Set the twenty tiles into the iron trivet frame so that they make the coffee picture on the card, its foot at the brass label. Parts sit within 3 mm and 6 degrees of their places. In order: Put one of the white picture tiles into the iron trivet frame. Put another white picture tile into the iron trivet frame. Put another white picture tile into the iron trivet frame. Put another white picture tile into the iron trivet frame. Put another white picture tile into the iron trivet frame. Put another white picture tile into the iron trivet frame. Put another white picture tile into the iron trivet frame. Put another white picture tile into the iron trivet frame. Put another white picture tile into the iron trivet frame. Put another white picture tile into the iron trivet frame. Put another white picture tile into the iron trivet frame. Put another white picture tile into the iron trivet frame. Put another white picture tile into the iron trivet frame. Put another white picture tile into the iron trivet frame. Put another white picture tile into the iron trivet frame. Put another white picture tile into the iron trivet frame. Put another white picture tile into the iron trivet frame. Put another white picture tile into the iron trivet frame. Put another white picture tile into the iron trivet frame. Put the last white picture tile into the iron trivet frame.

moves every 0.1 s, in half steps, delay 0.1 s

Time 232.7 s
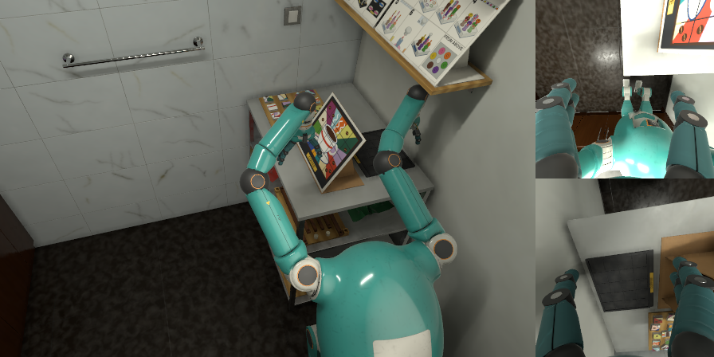C546 R641762550500600500402500480126t500425646i512574647m488574647e607732490 L535745511500600499598500521126t500575645i512426647m488426647e495721458

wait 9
Rt500501500i500499500m500499500 L498502498
R501506492t500509500i500491500m500491500 L492514491
R503512481t500512500i500488500m500488500 L482528481
R505518471t500511499i500489499m500489499 L468550467
R507524460t500508499i500490499m500490499 L456568455e424544469
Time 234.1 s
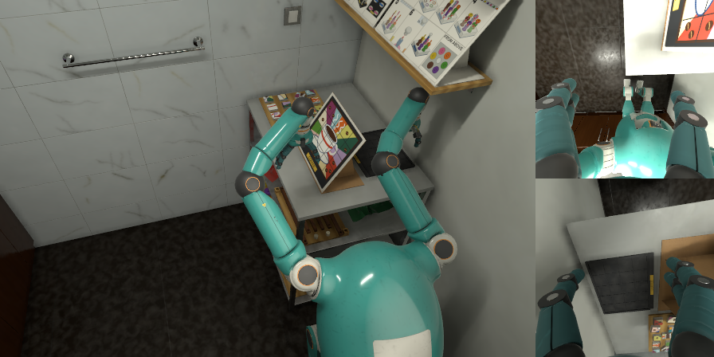C546 R641764548500600501402500480110t500435646i512563647m488563647e605732489 L532749508500600500598500521126t500575645i512426647m488426647e492723456

R509532448t500506500i500489500m500489500 L444586445
R512536441t500506500i500488500m500488500 L436600436e407568445
R512538439t500506500i500488499m500488499 L433604432e412574436
R512538439t500507500i500488494m500488494 L433604432e424568424
R513540437498500498500t500508500i500487488m500487488 L433604432
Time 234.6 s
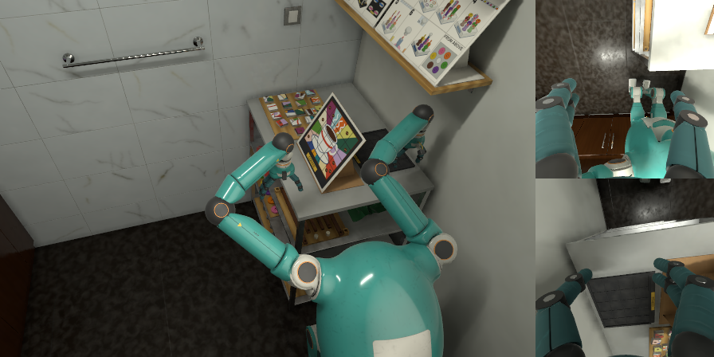C546 R644773533499600501402500480083t500446646i512545646m488545646e595735482 L516775491500600500598500521126t500575645i512426647m488426647e469739443

R513540437t500509499i500488486m500488486e467530487 L435604432
R512538439t500509495i500496493m500496493e470534491 L435604432
R512540439t500509491i500498495m500498495e475524486 L433606430
R512538439t500510488e477520486 L433602432
R512538439t500505493e479530494 L433604432
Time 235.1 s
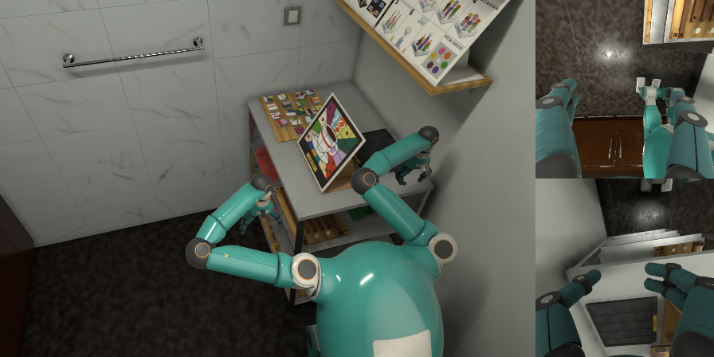C546 R648784516500600501402500479055t500460639i512532632m488532632e587741477 L498803472501600499598500521126t500575645i512426647m488426647e455756416

R511534447t500503495e484530499 L433604432
R509528456t500502496e489518496 L433604432
R507518468t500503498i500499500m500499500e493506493 L435602432
R505512481t500502502i500497500m500497500 L435604430
R501506492t500499501i500500501m500500501 L433604432e536512415
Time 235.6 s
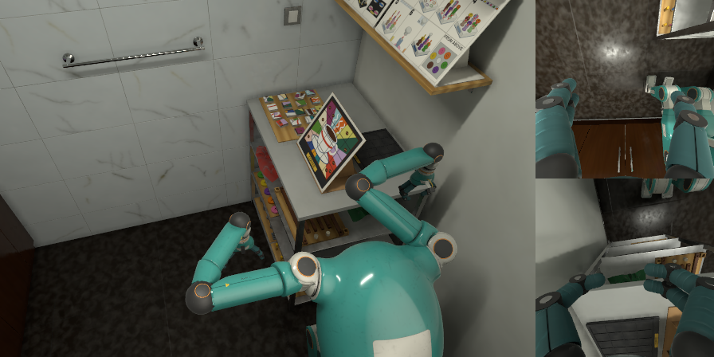C546 R650791505500600501402500479047t500467631i512531630m488531630e583746475 L481832453501600499598499521126t500575645i512426647m488426647e458767385

Rt500500498i500501500m500501500 L433604432e534496437
R500500500 L433604432e526464465
L436600434e514442500
L443590441e501444526
L453574451e491458540
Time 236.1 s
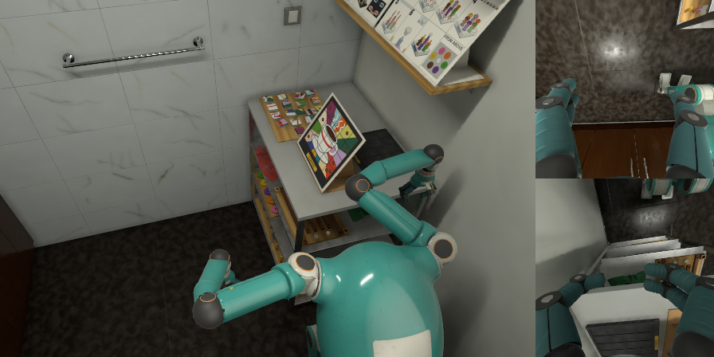C546 R650792504500600501402500479047t500467629i512532631m488532631e583746475 L463860434501600499598499521126t500575645i512426647m488426647e466761372

L464554466e488472539
L478532479e491484530
L490514492e496492515
L498504498
hold
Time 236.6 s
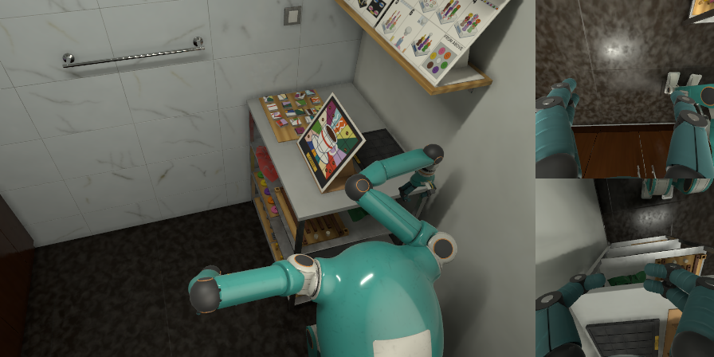C546 R650792504500600501402500479047t500467629i512532631m488532631e583746475 L456870428500600499598500521126t500575645i512426647m488426647e463754381

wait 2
B500502500
B501505500
B502508499
B502511499
B503514499
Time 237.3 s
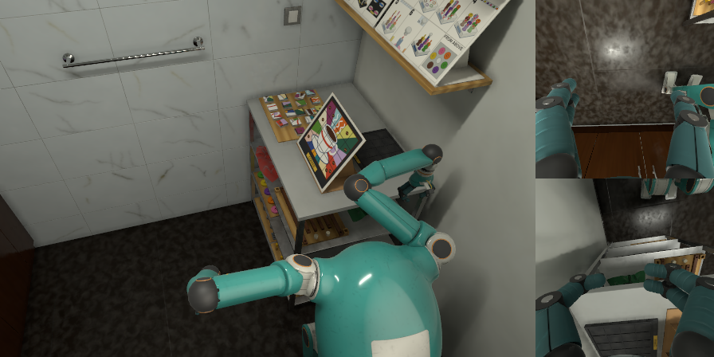C546 R649792504500600501402500480047t500467629i512532631m488532631e581746475 L455870428500600499598500521126t500575645i512426647m488426647e461754381

B503517499
B504520499
B505523499
B505526499
B505528498
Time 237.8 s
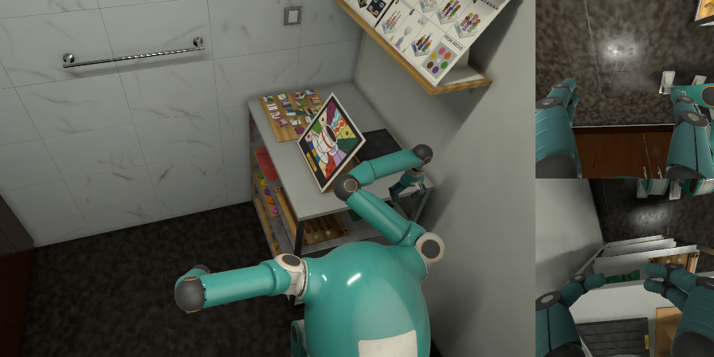C546 R639792504500600501402500480047t500467629i512532631m488532631e571746475 L445870428500600499598500520126t500575645i512426647m488426647e451754381

B506530498
B507532498
B507534498
B507536498
B507537498
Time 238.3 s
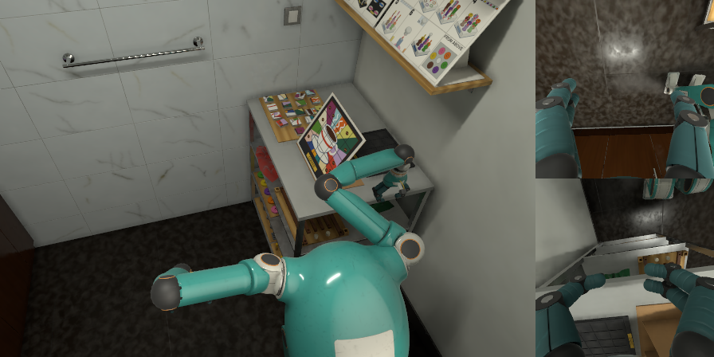C546 R625792503500600501402500481047t500467629i512532631m488532631e555746475 L430870429500600499598500520126t500575645i512426647m488426647e434754382

B507538498
B508539498
B508539497
B508539497
B508539498
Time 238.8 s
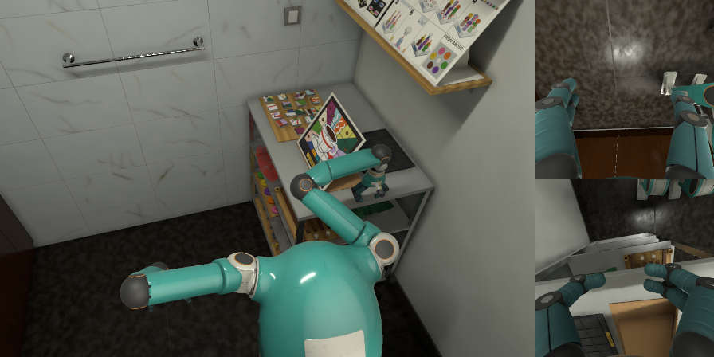C546 R602792503500600501402500481047t500467629i512532631m488532631e534746475 L407870431500600499598500519126t500575645i512426647m488426647e413754383

B508539498
B508539498
B507537498
B507536498
B507535498
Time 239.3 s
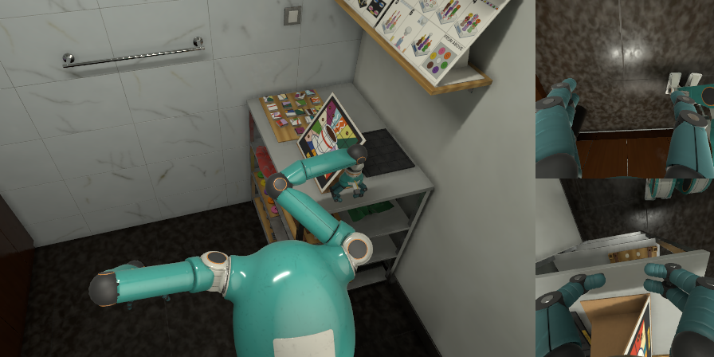C546 R581792503500600501402500482047t500467629i512532631m488532631e513746476 L386871432500600499598500518126t500575645i512426647m488426647e391754385

B507533498
B506531498
B506529498
B505527498
B505525498
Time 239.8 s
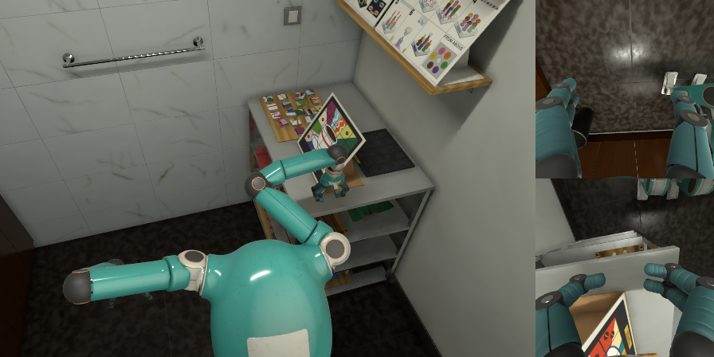C546 R564792503500600501401500483047t500467629i512532631m488532631e496746476 L368870434500600499598500517126t500575645i512426647m488426647e373754386

B504522499
B504519499
B503516499
B502512499
B502509500
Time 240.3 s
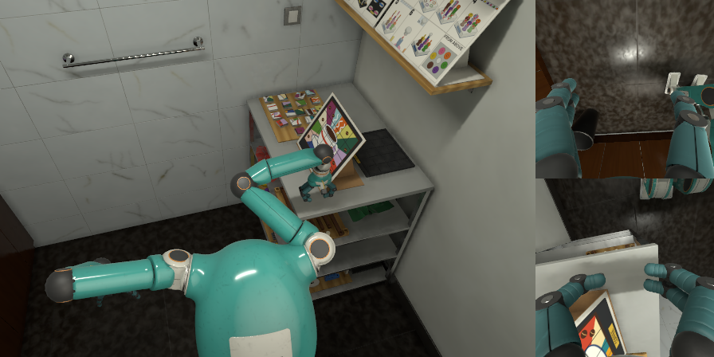C546 R553792503500600501401500483047t500467629i512532631m488532631e485746477 L356870435500600499599500517126t500575645i512426647m488426647e361754387

B501506500
hold
hold
hold
hold
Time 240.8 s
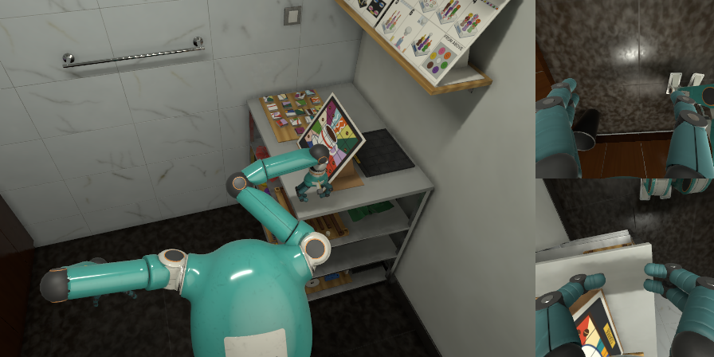C546 R551792503500600501401500484047t500467629i512532631m488532631e482746477 L354870435500600499599500517126t500575645i512426647m488426647e359754388

hold
R500498500 L500498500
R500492500e500512510 L500492500e499478516
R500480500e500518520 L500480500e497454533
R500468500e503510522 L500470502500500500500e497442533
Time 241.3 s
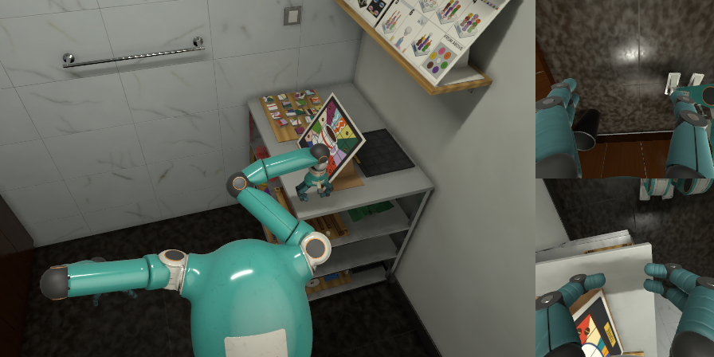C546 R551790503500600501401500484047t500467629i512532631m488532631e482747477 L354869435500600499599500517126t500575645i512426647m488426647e359753389

R502458498e506498519 L500458502e500440527
R502448498e508490519 L500450500e504438518
R502448500502500502500e509484514 L500450500e505442511
R500456500e508482510 L500456502502500500500e502452508
R500460500e506480507 L500458502e499454504
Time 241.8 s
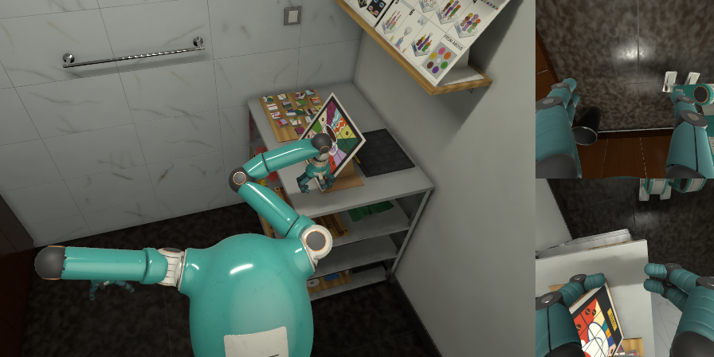C546 R551778503500600502401500483047t500467629i512532631m488532631e484746482 L354857435500600500599500517126t500575645i512426647m488426647e359737395

R500454500e507474505 L498454500e499452504
R500452500e507472503 L498454500e498452502
R500456500e506472501 L500456502e498456500
R502456500e508472500 L500456502e498456498
R500458498e508472498 L500458500e498458498
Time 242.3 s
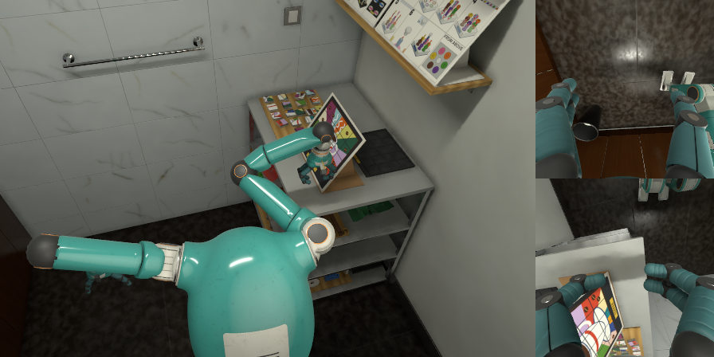C546 R551765503500600502401500483047t500467629i512532631m488532631e485739484 L354844436500600501599500517126t500575645i512426647m488426647e359724395

R500460498502502500500e507472494 L500462500e495462497
R500460500e507474494 L500460500500500500500e494462493
R500458500e509472494 L500458500e496462491
R502460500e508470490 L500460500e495466489
R500468500e507468484 L500466498500500500500e493472487
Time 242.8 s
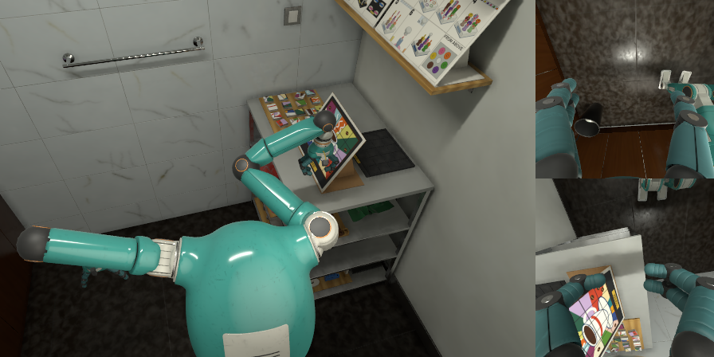C546 R551753502500600503401501484047t500467629i512532631m488532631e488731482 L354833436500600501599500517126t500575645i512426647m488426647e358713394

R500470500e506466480 L500468498e491476486
R500476500e507470476 L500472498498500500500e489482486
R498486502498500500500e505478476 L501484496e487492488
R499500504496498501500 L501498496496500501500
R499508504 L501504496
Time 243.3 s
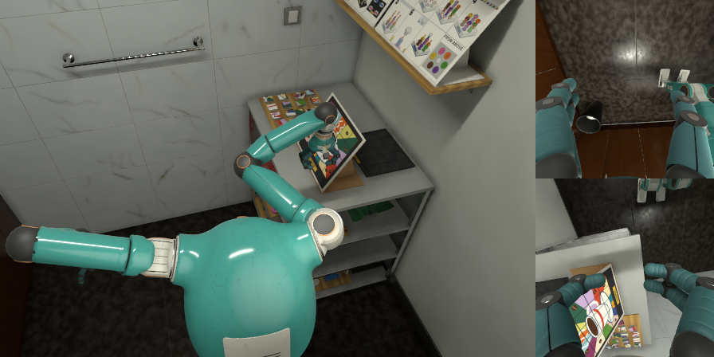C546 R551747503500600502401500484047t500467629i512532631m488532631e489723477 L354826435500600500599500517126t500575645i512426647m488426647e356707390

hold
L498494502502500500500
hold
hold
B504500500
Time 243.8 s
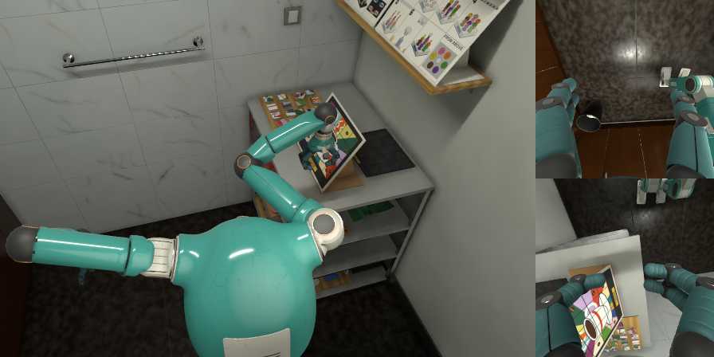C546 R551748503500600501401500483047t500467629i512532631m488532631e490724477 L354827435500600499599500517126t500575645i512426647m488426647e355708391

B511501500
B519502500
R499500504 B527503500
B535504500
B543505499
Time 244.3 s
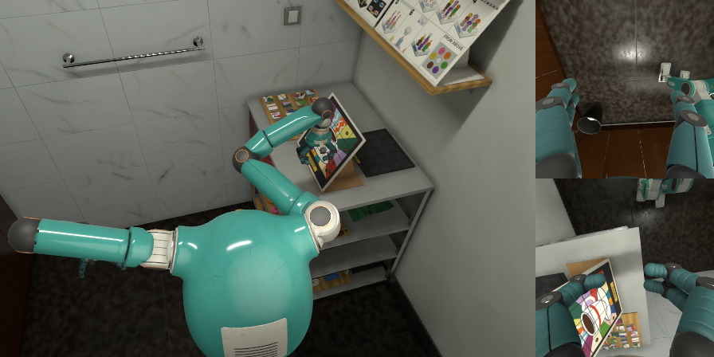C546 R548748512499600501401500483047t500467629i512532631m488532631e488724484 L351827444500600500599500517126t500575645i512426647m488426647e353708398

B549506499
B555506500
B560507500
B563507499
B566508499
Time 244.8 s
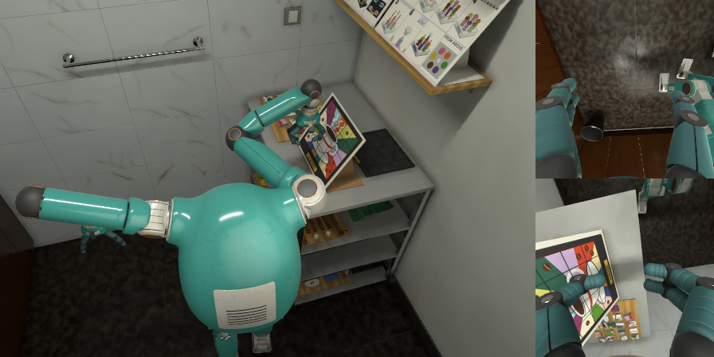C546 R541748540499600501401500483047t500467629i512532631m488532631e480724511 L344827472500600500599500517126t500575645i512426647m488426647e346708425

B568508500
B569508500
B571508499
B570508499
B568507499
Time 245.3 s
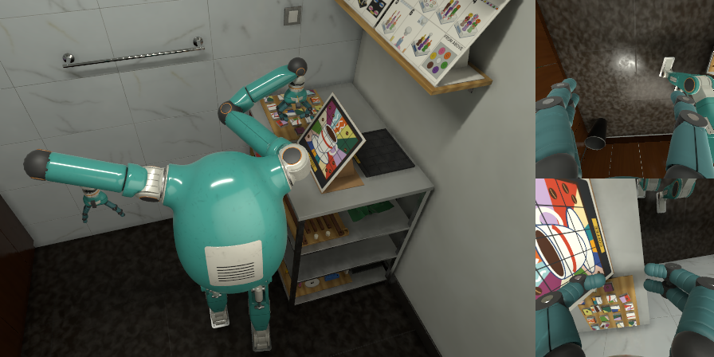C546 R531748576499600501401500484047t500467629i512532631m488532631e470724547 L333827509500600500599500516126t500575645i512426647m488426647e336708461

B564507500
B560507500
B555506499
B549505499
B543505500
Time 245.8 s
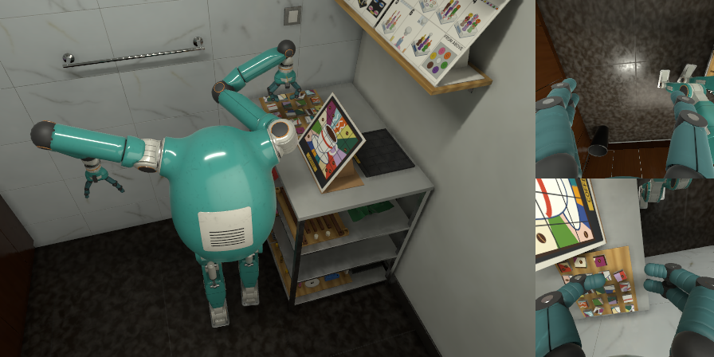C546 R522748609500600501401500484047t500467629i512532631m488532631e462724580 L325827542500600499599500516126t500575645i512426647m488426647e327708495

B537505500
B530504500
B522502500
B513501500
B505501500
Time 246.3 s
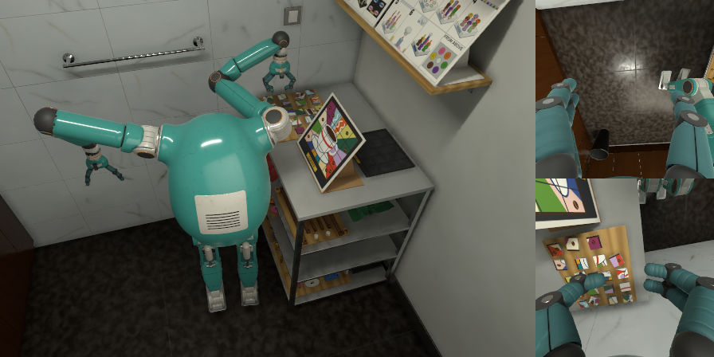C546 R517748625500600501401500484047t500467629i512532631m488532631e457724598 L320827558500600499599500516126t500575645i512426647m488426647e322708513

hold
hold
hold
hold
E498501
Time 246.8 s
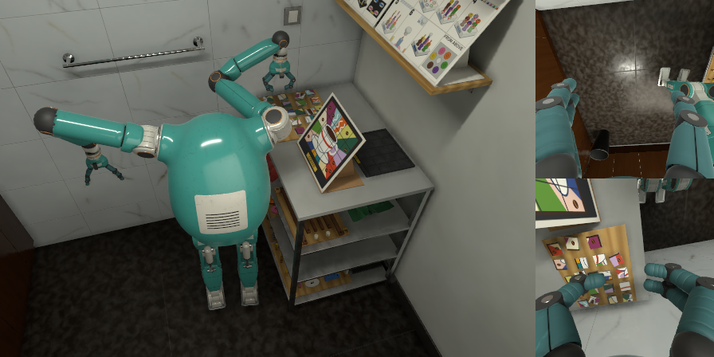C546 R517748625500600501401500484047t500467629i512532631m488532631e456723599 L320827558500600499599500516126t500575645i512426647m488426647e321708514

E481509
E453522
E424535
E411541
E422537
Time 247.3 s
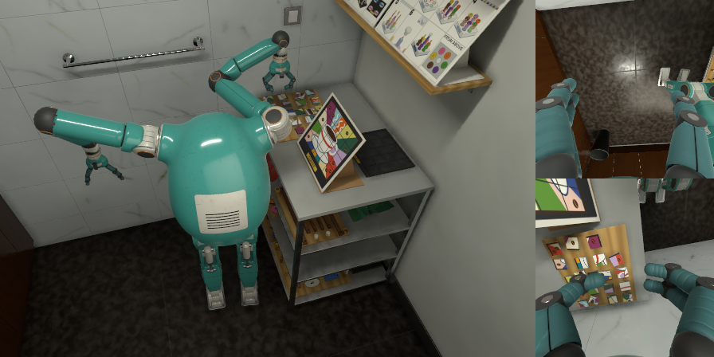C546 R517748625500600501401500484047t500467629i512532631m488532631e456723600 L320827558500600499599500516126t500575645i512426647m488426647e321708514

E450524
hold
hold
hold
hold
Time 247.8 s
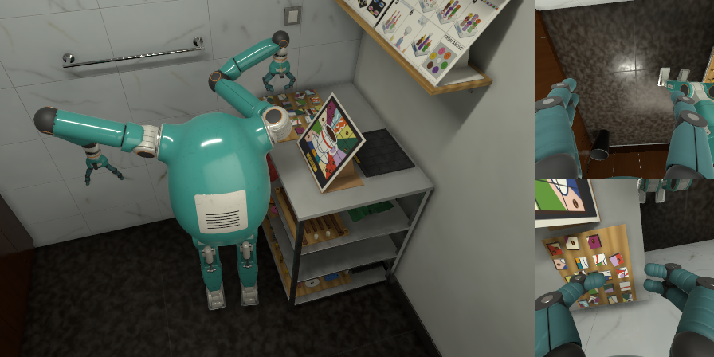C546 R517748625500600501401500484047t500467629i512532631m488532631e456723600 L320827558500600499599500516126t500575645i512426647m488426647e321708514

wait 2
R510488507504498495500e498486497
R521476517507496487500e499480496
R533456530512492476500
R545440541516490465500
R551420549517486454500
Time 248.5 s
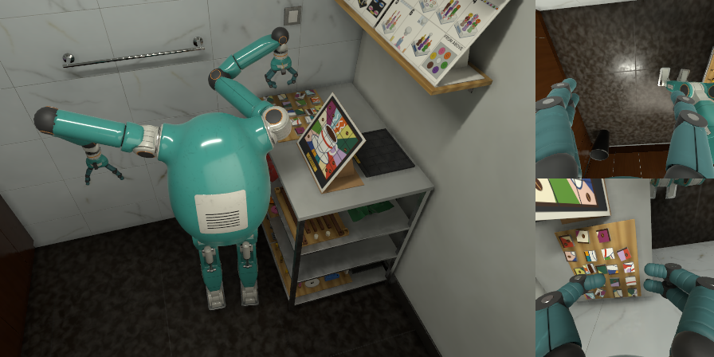C546 R522743629509599506402510481047t500467629i512532631m488532631e456720599 L320827558500600500599500516126t500575645i512426647m488426647e321708514

R552404554517486447500
R546392553516486442500
R538388549515486441500
R528382546512488437500e496502498
R517380542510490437500e496506498
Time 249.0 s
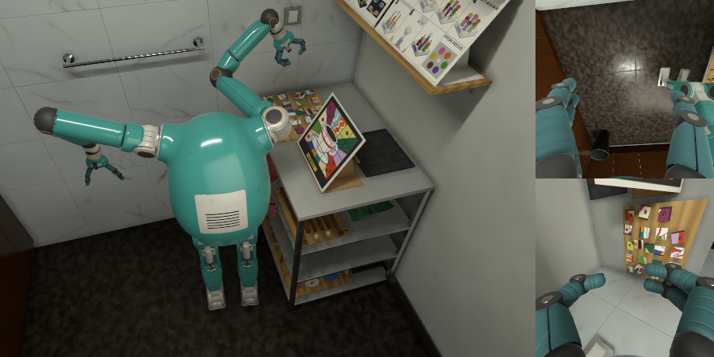C546 R535716643552582524422557475048t500467629i512532630m488532630e458719600 L320827558500600499599500516126t500575645i512426647m488426647e321708514

R502380539507492434500e497516500
R492378536505494431500e498522501
R480382536502498428500
R470388536501502426500
R458394535501506426500
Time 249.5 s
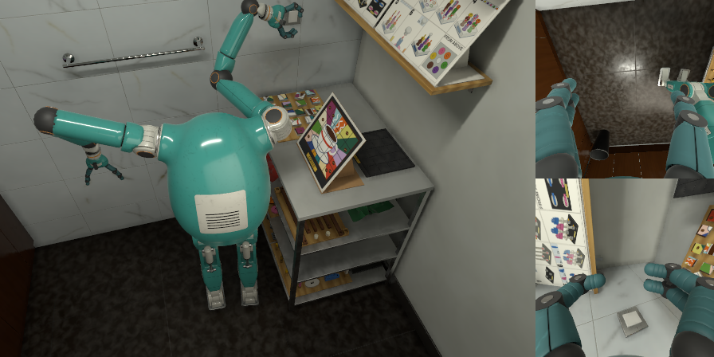C546 R536682653588535532472593476048t500467629i512532630m488532630e458723601 L320827558500600499599500516126t500575645i512426647m488426647e321708514

R451398535500508424500
R446408534502512420500
R441416535504516416500
R438428535505518415500
R440436534508518413500
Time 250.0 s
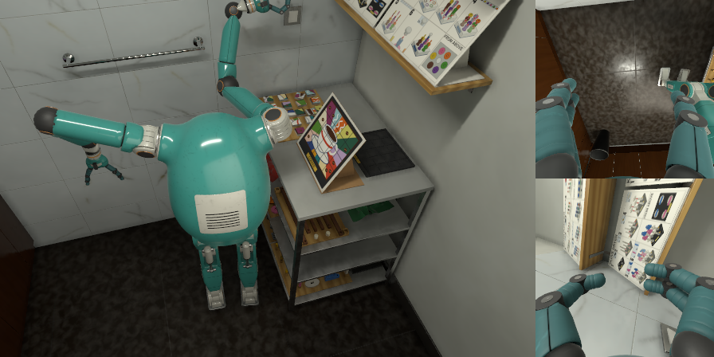C546 R523654662592467522538590476048t500467629i512532630m488532630e465735608 L320827558500600499599500516126t500575645i512426647m488426647e321708514

R448446530512518410500
R455454527515518408500
R461462522514514406500
R465468517510510404500
R471474512504508404500
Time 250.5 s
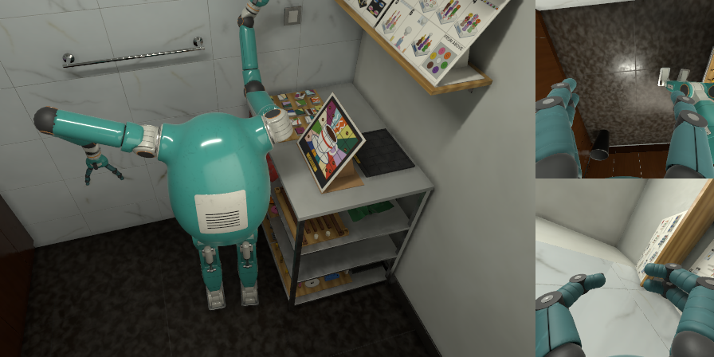C546 R507638669540408502589538473048t500467629i512532630m488532630e495749621 L320827558500600500599500516126t500575645i512426647m488426647e321708514

R475480510495508405500e690472497
R480486507485512405500e678454476
R486490505476518407500e674428457
R494490499473526410500e668398433
R496500495472532411500e648376414
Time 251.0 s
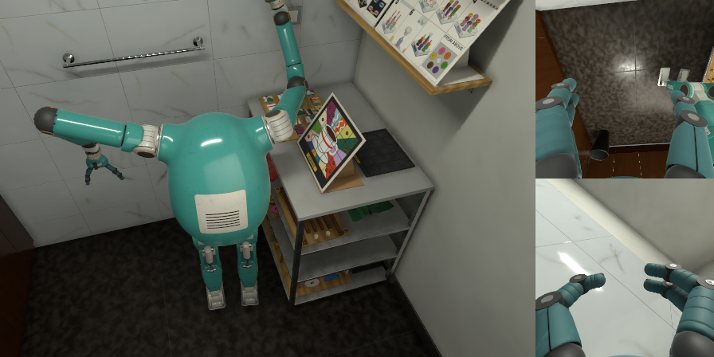C546 R497634673456411510582455465048t500467629i512532630m488532630e542740619 L320827559500600500599500516126t500575645i512426647m488426647e321708514

R496530495476530413500
R496568498480522415500e580396413
R501602504480510422500e545434440
R505620506482502431500
R505628506484498437500
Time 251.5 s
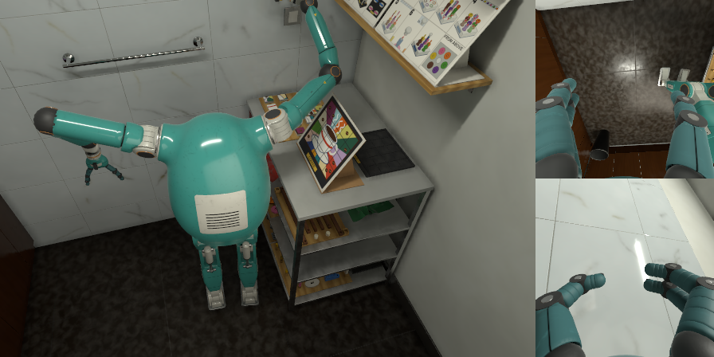C546 R495645674414463536523409465048t500467629i512532630m488532630e569714599 L320827558500600500599500516126t500575645i512426647m488426647e321708514

R505628506485496441500
R505628506484496444500
R506632511484496447500
R505632514485496448500
R507632515484496449500
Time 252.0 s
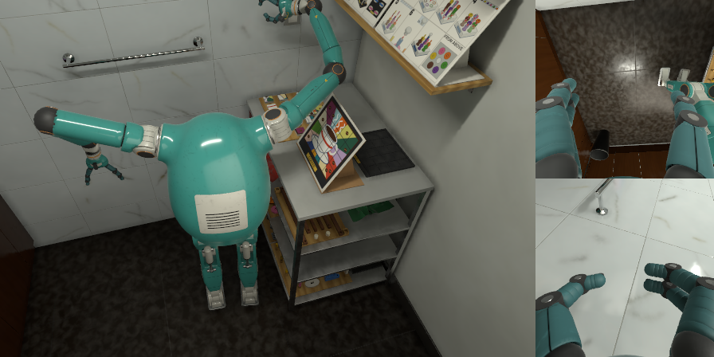C546 R498685676410524535467408479048t500467629i512532630m488532630e571711595 L320827558500600500599500516126t500575645i512426647m488426647e321708514

R508630514485496451500
R511632514485496451500
R513634513485494451500
R514632512485494451500
R515632509486492453500
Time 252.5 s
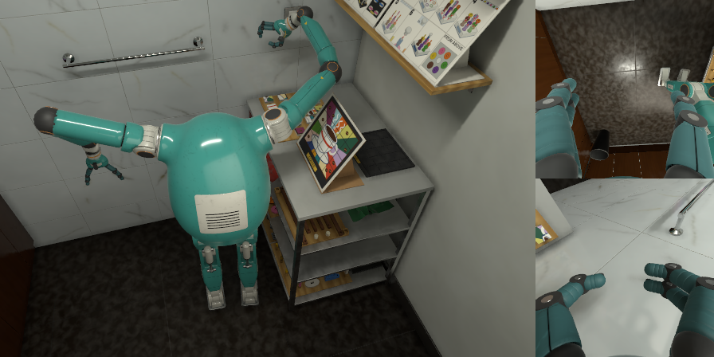C546 R501722679430566525430430487048t500467629i512532630m488532630e567712600 L320827558500600499599500516126t500575645i512426647m488426647e321708514

R518632507487492454500
R518636504487490454500
R518636501489488456500
R518636501490486457500
R518634497491484459500
